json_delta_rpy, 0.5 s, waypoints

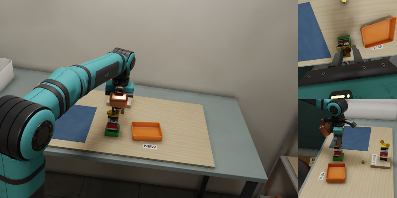R 638 -47 954, 0 0 -100, 29 -96 0, 30. Camera -322 -348 1652, 83 15 -53, 26 -96 13

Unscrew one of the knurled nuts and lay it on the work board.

{"arm": {"position": {"x": 0.0, "y": -0.5, "z": -0.1}, "rotation": {"roll": 0.0, "pitch": 0.0, "yaw": -0.7}, "grip": 0.00}}
